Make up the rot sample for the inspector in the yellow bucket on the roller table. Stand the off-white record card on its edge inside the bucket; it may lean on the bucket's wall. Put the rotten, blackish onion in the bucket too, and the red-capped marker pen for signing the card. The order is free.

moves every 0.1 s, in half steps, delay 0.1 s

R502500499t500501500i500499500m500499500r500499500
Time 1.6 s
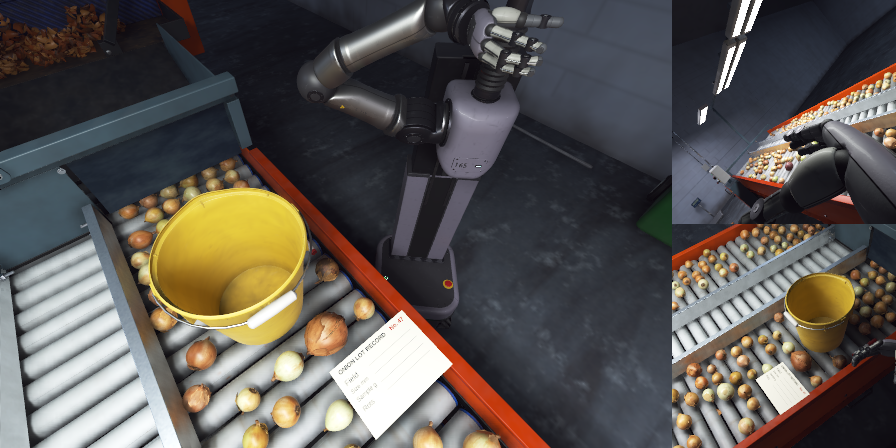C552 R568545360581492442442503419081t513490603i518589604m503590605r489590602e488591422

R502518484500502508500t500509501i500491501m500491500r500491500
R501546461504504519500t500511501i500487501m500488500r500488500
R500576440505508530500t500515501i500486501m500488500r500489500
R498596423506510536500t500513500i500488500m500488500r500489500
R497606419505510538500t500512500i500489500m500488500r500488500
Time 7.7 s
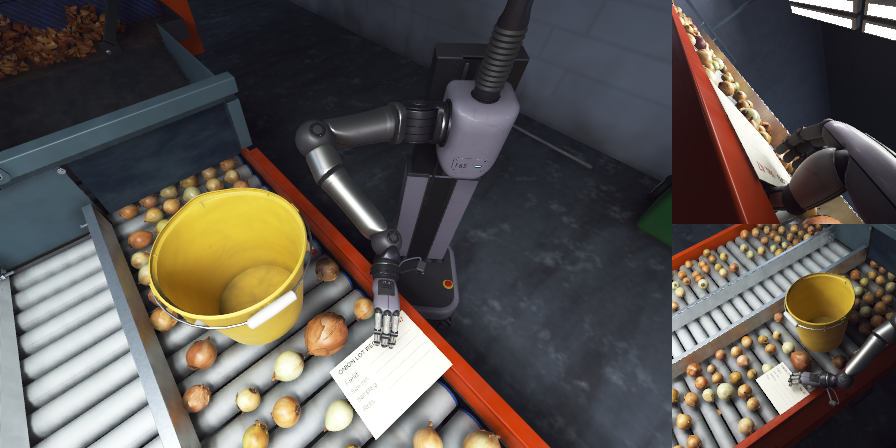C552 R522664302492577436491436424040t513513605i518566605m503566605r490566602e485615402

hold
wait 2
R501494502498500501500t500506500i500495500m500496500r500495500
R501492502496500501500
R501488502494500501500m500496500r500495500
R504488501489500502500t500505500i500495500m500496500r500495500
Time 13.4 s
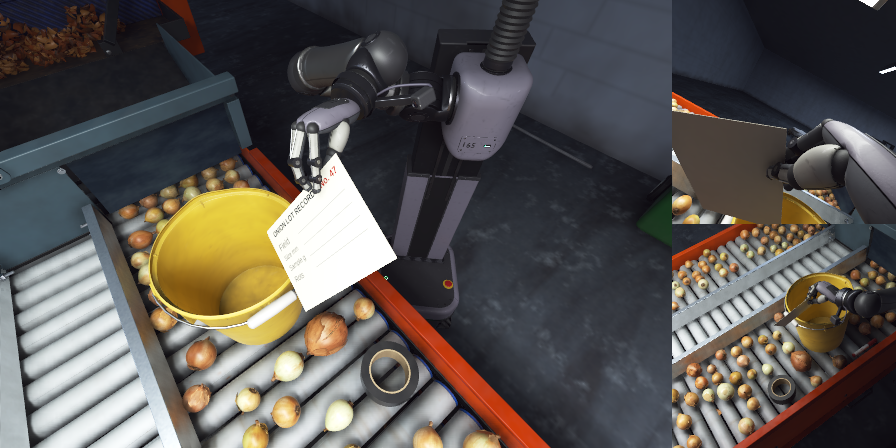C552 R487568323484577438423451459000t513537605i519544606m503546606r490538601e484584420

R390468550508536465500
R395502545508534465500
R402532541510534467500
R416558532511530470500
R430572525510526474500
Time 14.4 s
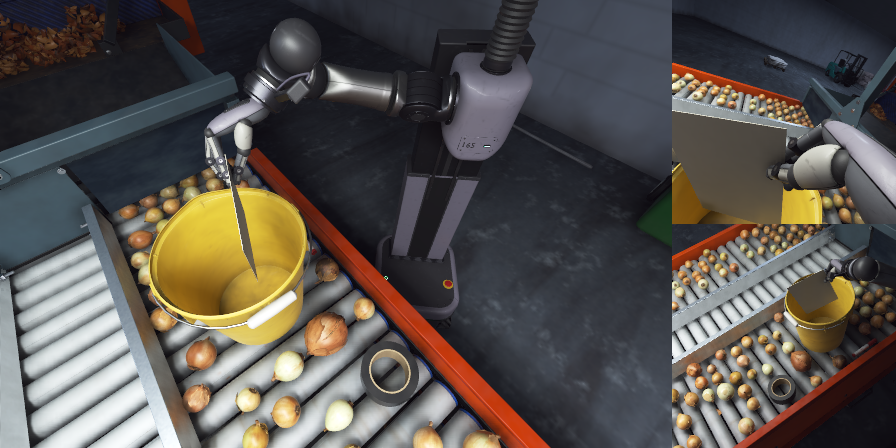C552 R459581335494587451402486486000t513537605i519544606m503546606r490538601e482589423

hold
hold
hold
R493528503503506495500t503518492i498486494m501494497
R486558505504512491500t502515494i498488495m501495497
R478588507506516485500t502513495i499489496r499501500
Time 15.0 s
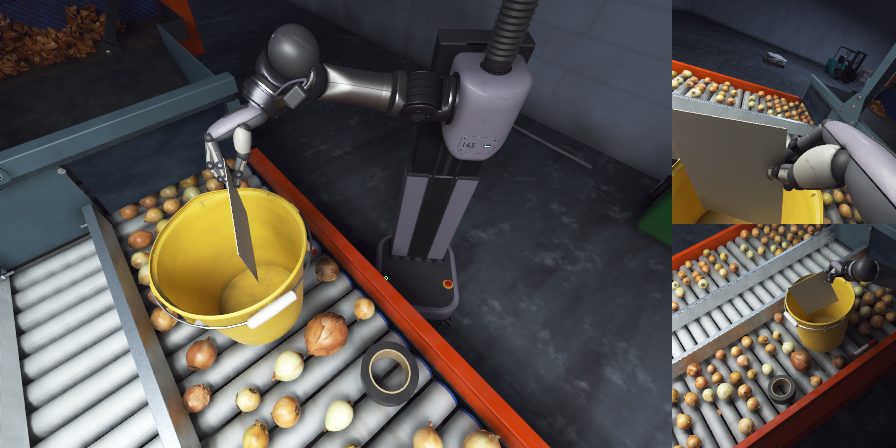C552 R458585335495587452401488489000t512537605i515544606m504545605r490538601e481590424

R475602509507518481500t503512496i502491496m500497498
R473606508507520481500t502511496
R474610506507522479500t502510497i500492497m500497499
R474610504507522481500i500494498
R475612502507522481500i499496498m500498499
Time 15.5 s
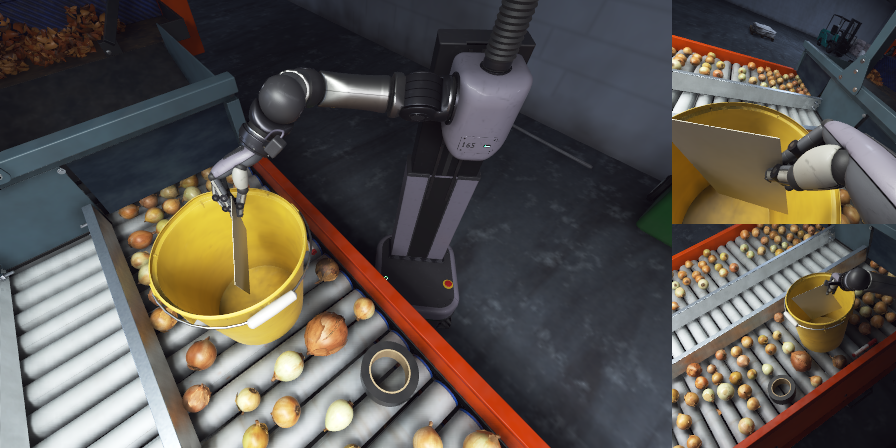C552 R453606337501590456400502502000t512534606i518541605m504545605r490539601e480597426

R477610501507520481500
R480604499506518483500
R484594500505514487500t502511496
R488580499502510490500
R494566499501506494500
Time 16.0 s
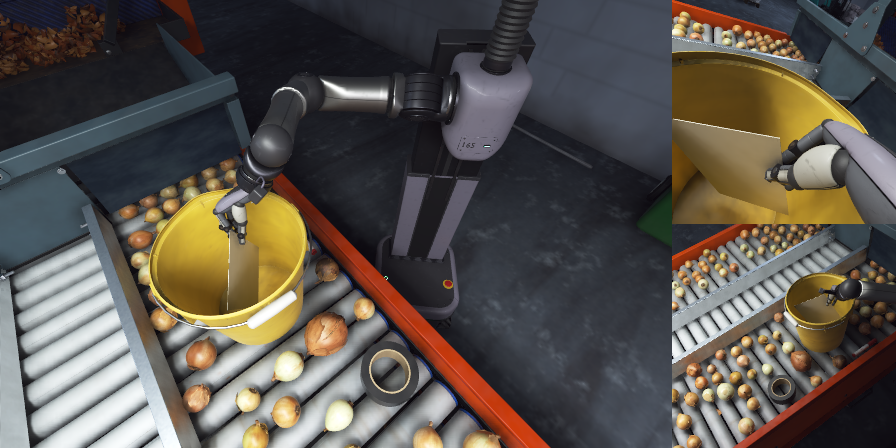C552 R449627337506591459402512514000t512535605i517542605m503546605r490539601e480600426

R498550500503504497500
R500532500511500498500
R502514500521494499500i500496499
R502506500529492501500
R502502499533490500500
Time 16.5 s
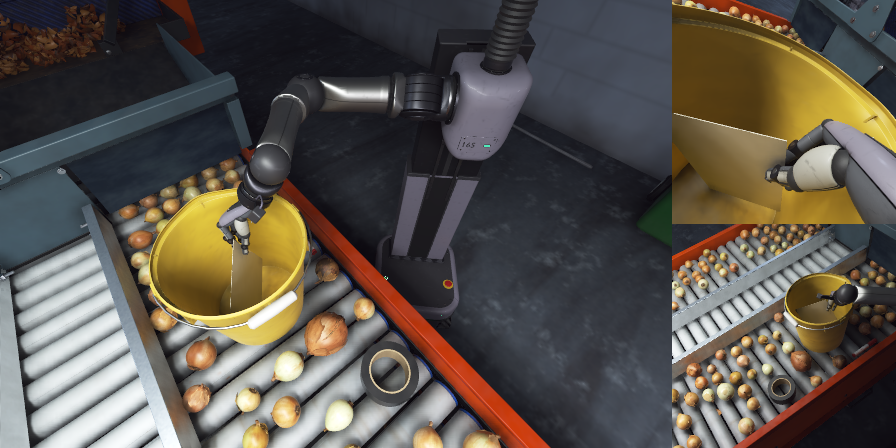C552 R448633337507594467402513514000t512535605i517543606m503546605r490539601e480598423

R502500499535488500500
R502498499535488500500e510478459
R502498500534488502500
R504498499531490501500
R504488499520496494500
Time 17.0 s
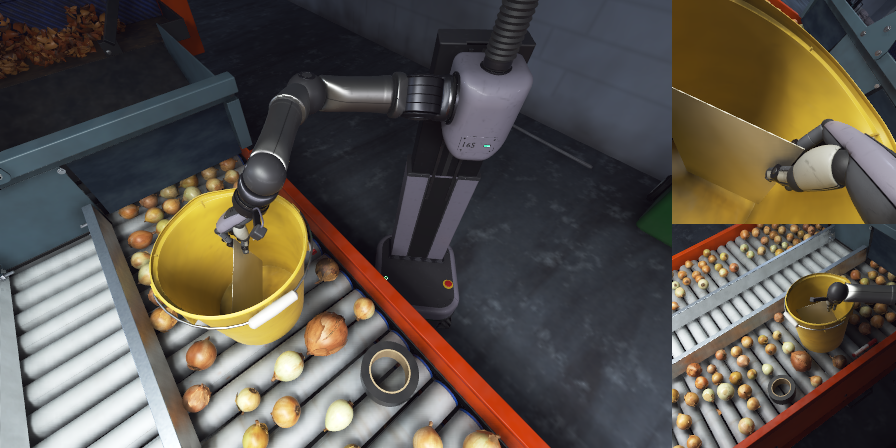C552 R448634338509599490401510509000t512535605i517543606m503546605r490539601e482594415

R504480499505504489500
R504482499494510482500
R502494500488514481500
R502506499485516478500
R502516499484516480500
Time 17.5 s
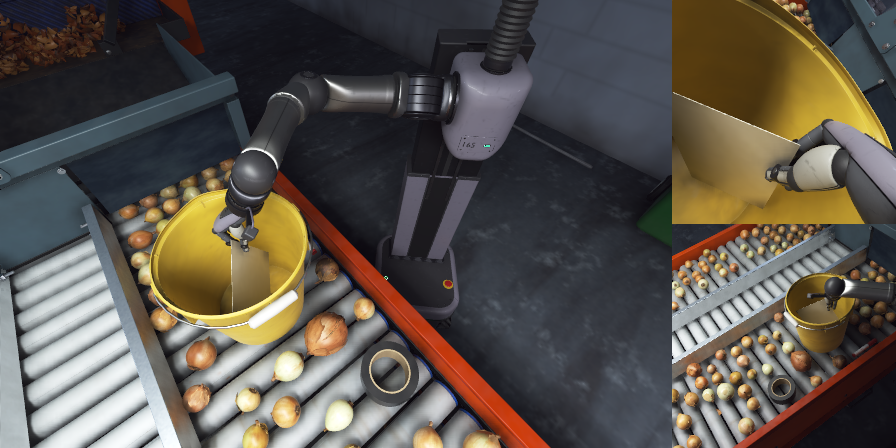C552 R449632337519597488403521514000t512535605i517543606m503546605r490539601e482592413

R504524499486514480500
R504526501487512485500
R504520501492508490500
hold
R502504499499502498500
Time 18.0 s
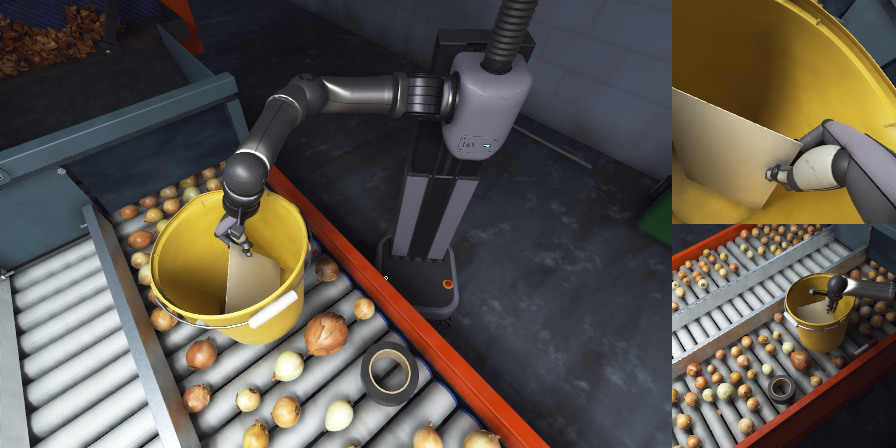C552 R449636337527594479407531519000t512535605i517543606m503546605r490539601e482594415

hold
hold
hold
Rt501505499i500497499m500499500
Rt500501500i500501500m500499500
Rt500499500m500502500r500502500
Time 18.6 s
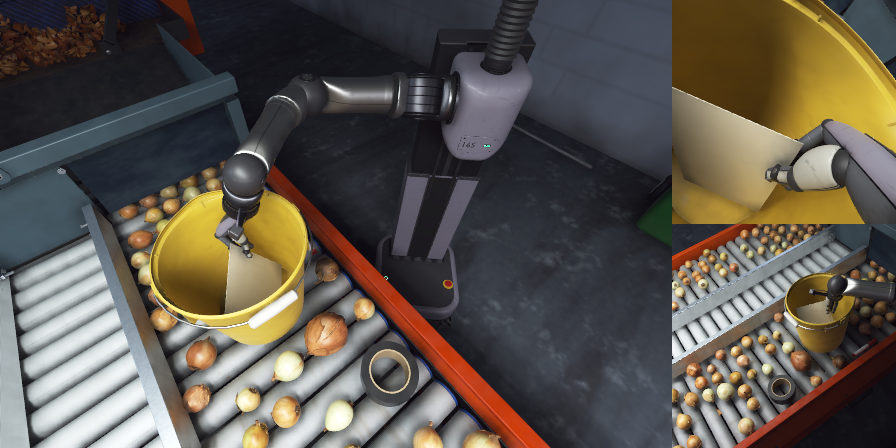C552 R449637337528594478407532520000t512534606i517543606m503546605r490539601e482594414

Rt500498500i500504501m500503500r500503500
Rt500497500i500506501m500505500r500505500
Rt501492499i500512500m500508500r500510500
Ri500509499m500506500r500508500
Rt500495499i500507499m500502500r500509501
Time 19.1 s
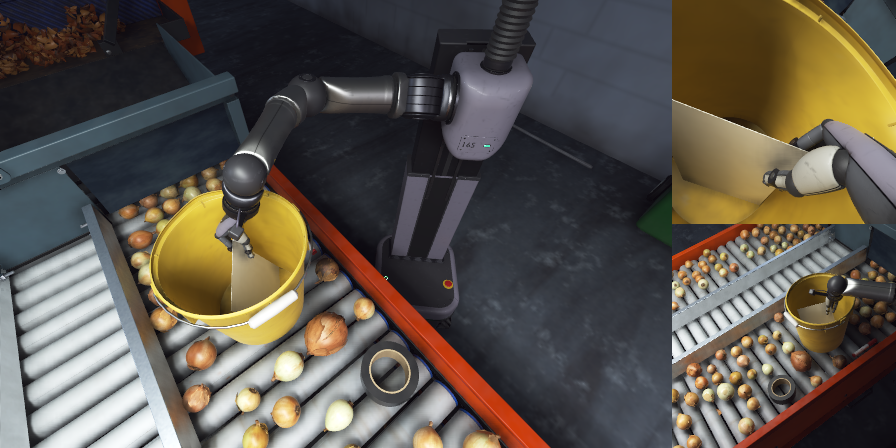C552 R449637337528594478407532520012t513527605i517550606m503554605r490548601e482594414

Ri500503499m500499500
hold
Rt500501500
hold
R504500501
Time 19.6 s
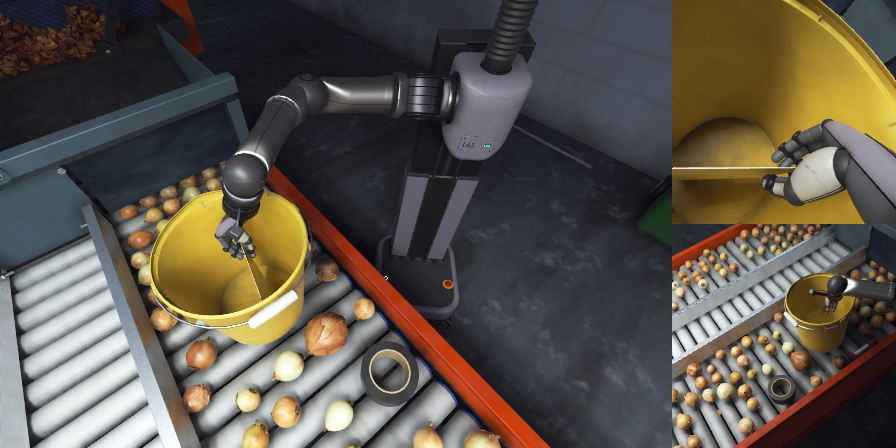C552 R449637337528594478407532520015t512526605i517553605m503553605r489553602e482594414

R506506501
R506510501
R508512502
R506510499
hold
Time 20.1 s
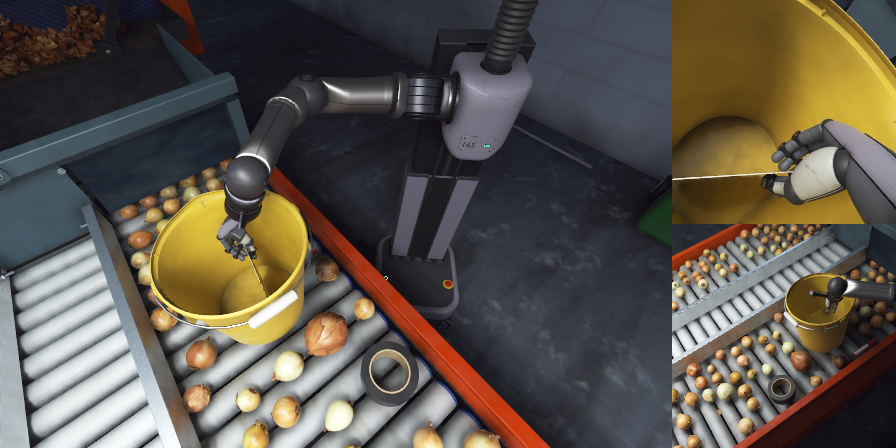C552 R450639337528594478407532520014t512526605i517553605m503553605r489553602e482595415

R504502501
hold
hold
hold
R502500500500490502500
R502500500499482506500
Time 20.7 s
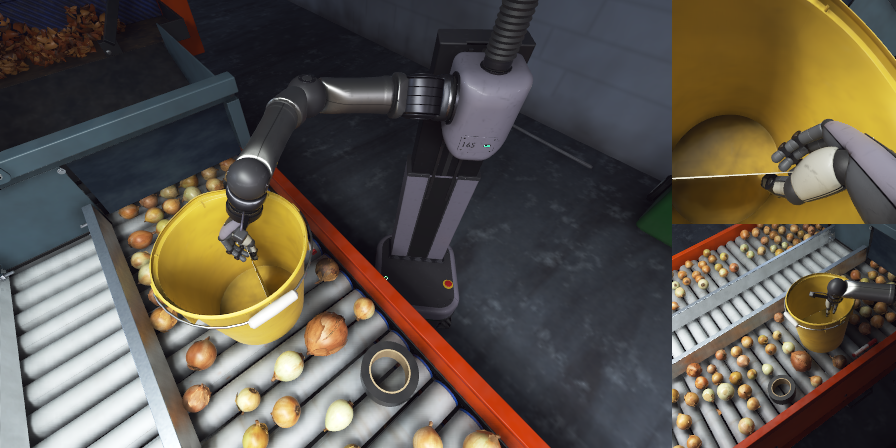C552 R450639337528594478407532519014t512526605i517553605m503553605r489553602e482595415

R502500500498472510500
R504500501497468512500
R506500499499466512500
R507500497499466512500
R507500496499464512500
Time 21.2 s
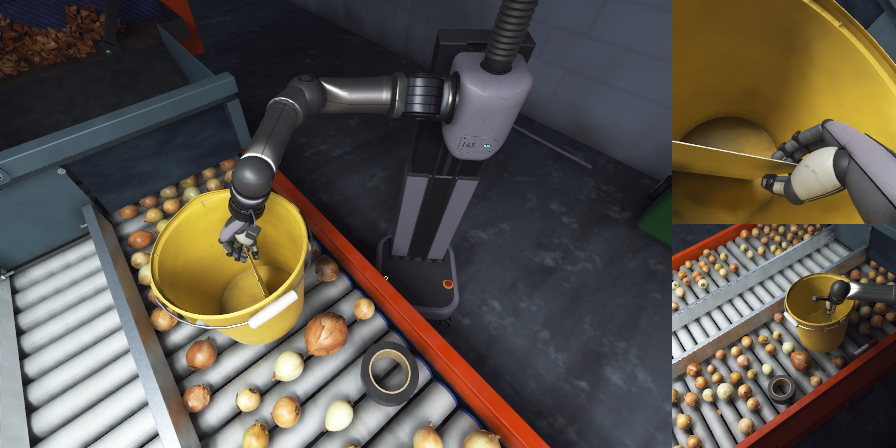C552 R450639336525596484403524496014t512526605i517553605m503553605r489553602e481597419

R507500496497464512500
R507500496497464512500
R510500494497466512500
R510500494498468510500
R510500494498470510500
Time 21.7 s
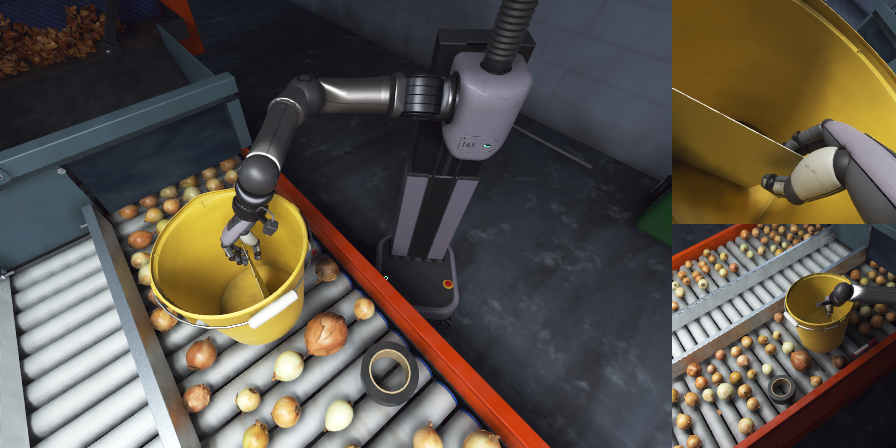C552 R451640336521597487405517475014t512526605i517553605m503553605r489553602e480599422

R508498494498474508500
R507498496498478508500
hold
R504498499499492504500
hold
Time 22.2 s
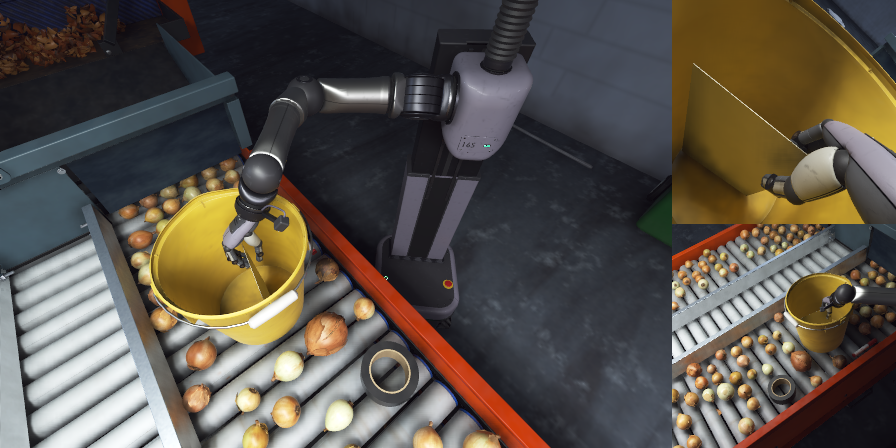C552 R452640335518598489408513462014t512526605i517553605m503553605r489553602e480600423

hold
hold
Rt500505500i500497500m500496500r500496500
Rt500506500i500496500m500495500r500495500
Rm500495500r500495500
Rt500505500i500496500m500495500r500495500
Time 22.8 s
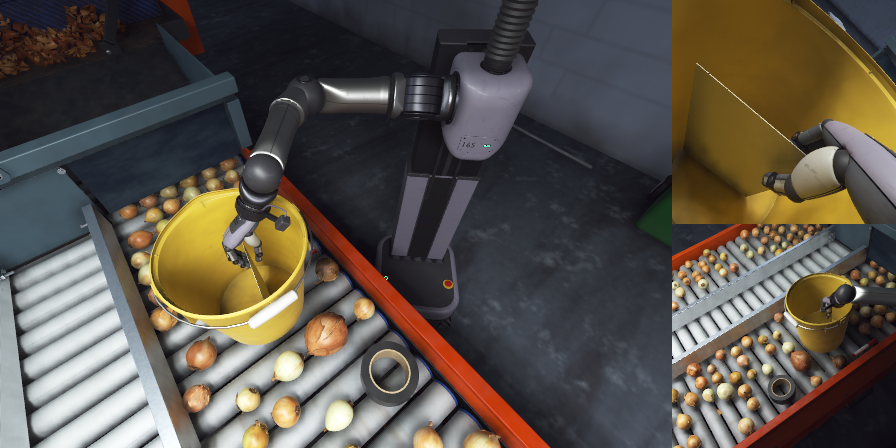C552 R452640335518598489408512462007t513530605i517550605m503549605r489549602e480600423

Rt500505500i500496500m500495500r500495500
Rt500505500i500496500m500495500r500495500
Ri500495500m500496500
R497496503503502495500t500503499i500499500m500500499r500496500
R490494506505502489500t501508497i500497499m500499499
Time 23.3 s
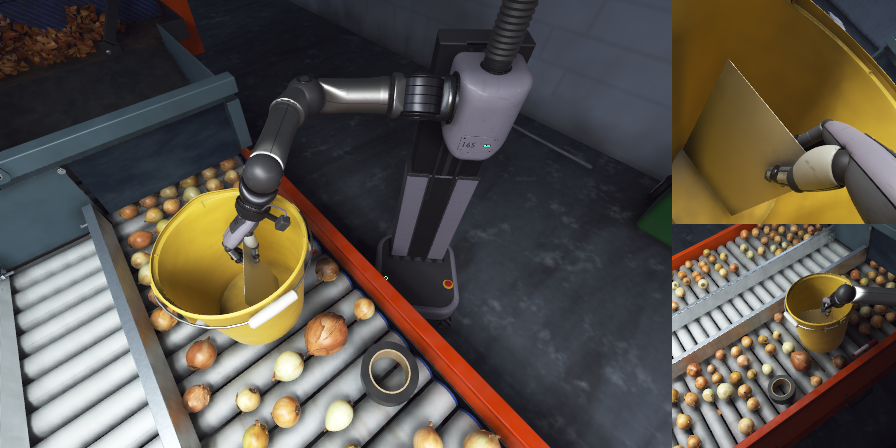C552 R452640335518598489408513462000t513534605i517546606m503544606r489543602e480600423

R486496509508504485500t501509496
R483498510508504481500t501509497i500495498m500497499r500498500
R483502512508506481500r500498499
R483504512508504481500t500508498
R483508510508504483500
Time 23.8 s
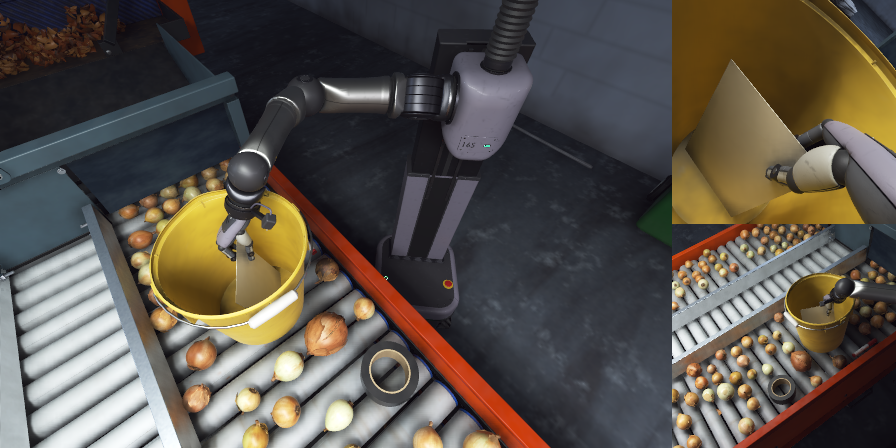C552 R449640337528596493409524465000t513536605i517546605m503543605r489540602e480598420

R486510509508504485500
R490510508507504489500
R492510506504502491500
hold
hold
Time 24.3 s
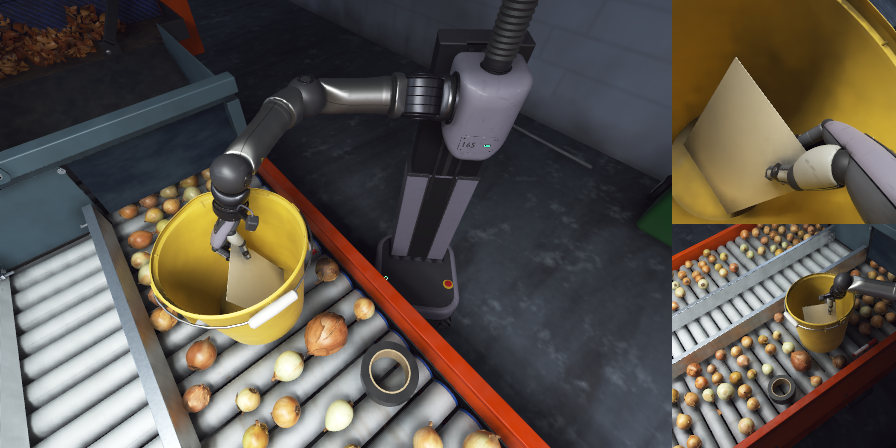C552 R447642338537593497411534469000t513536605i518546605m503543605r489540602e481597418

hold
hold
Rt500506498i500496499
Rt500502500i500499500m500499500r500499500
Rt500499500i500501500m500501500r500501500
Rt500498500i500502500m500502500r500503500
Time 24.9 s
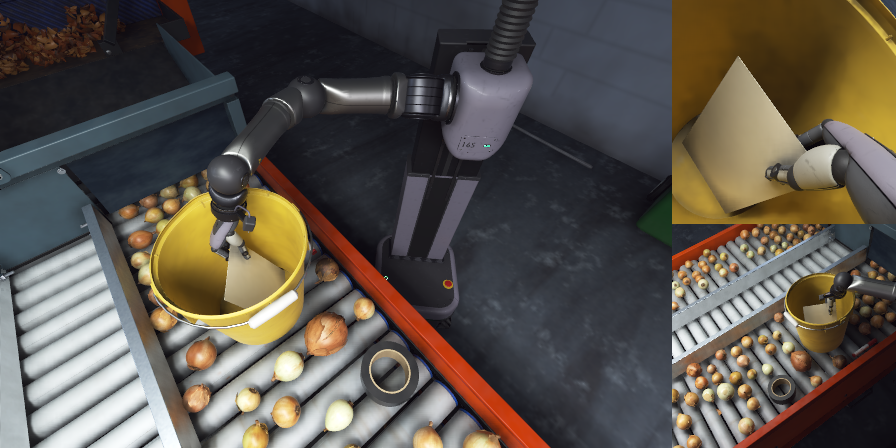C552 R446642339538593497412535469000t513535605i518547606m503544606r489540602e481597417

Rt500497500i500503500m500504500r500504500
Rt500496500i500504500m500505500r500505500
Rt500492500i500506500m500507500r500510500
Rt500493499i500503500r500509500
hold
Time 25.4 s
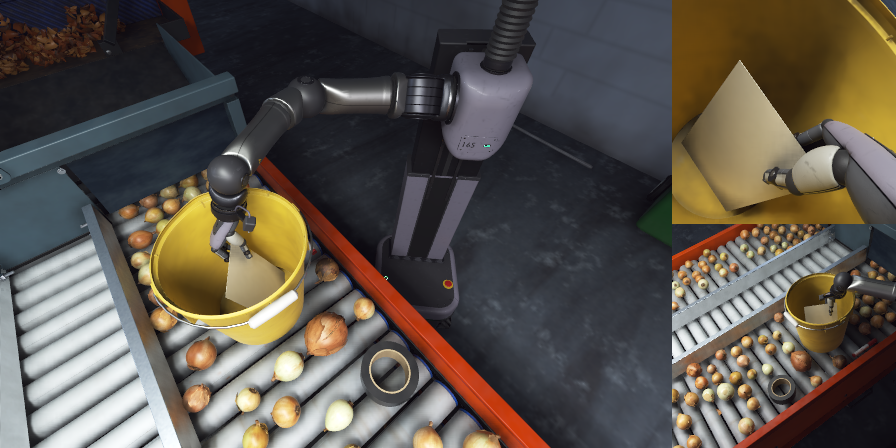C552 R446642339538593497412535469010t513529605i518552606m503550605r489548602e481597417

hold
hold
hold
hold
Rr501500500
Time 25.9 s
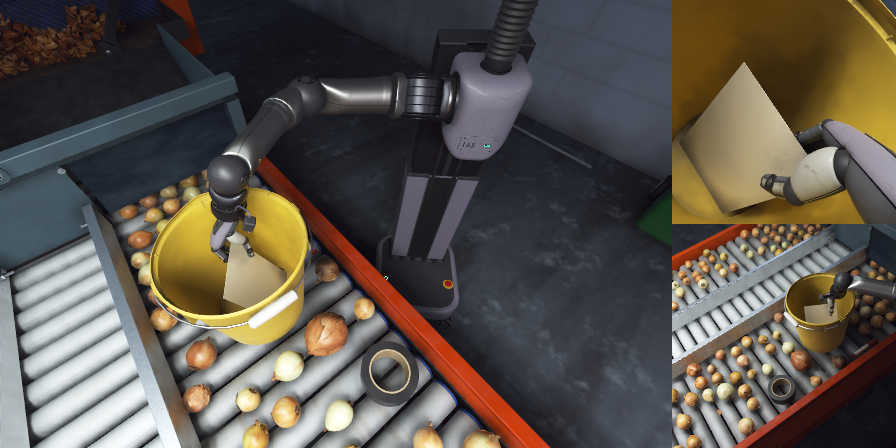C552 R446642339538593497412535469014t513526604i518553606m503552605r489553602e481597417

hold
R508500502
R512502501
R516504502
R518504502
